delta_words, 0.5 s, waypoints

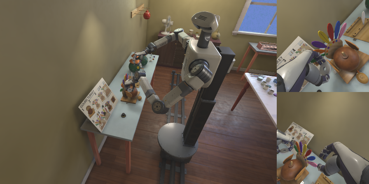R 7 701 1330, -28 89 -37, -93 -34 -11, 22, tips 15 28 124, 24 65 125, 6 66 125, -10 40 66, -21 39 59. L -47 837 1081, 0 100 0, 87 0 -49, 41, tips 15 -19 124, 24 -76 125, 6 -75 125, -10 -42 56, -22 -42 51. Base. Camera 1708, 2 63 78, 100 -4 0

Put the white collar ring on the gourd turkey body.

R away 1 tipaway 0 open 1i500500500m500500500r500500500l500500500 L right 24 up 8 away 91 cw 4 close 15t500489498i500503500m500507498r499498500l500500500 B500501500
